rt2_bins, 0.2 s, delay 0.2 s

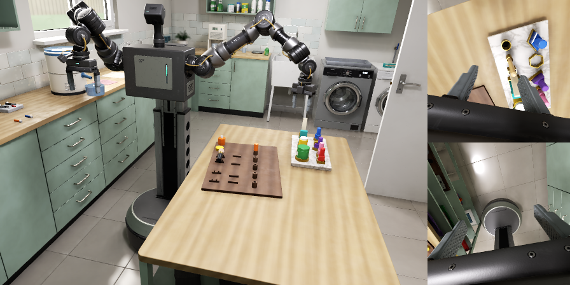R 583 -96 325, 0 0 -100, 0 -100 0, 110. L 60 780 194, 0 0 -100, 45 89 0, 66. Base. Camera 1693 744 665, -89 -23 -40, -26 96 3

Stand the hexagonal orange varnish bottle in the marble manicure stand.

0 128 128 128 128 128 128 0 128 128 128 128 128 128 101 96 129 118
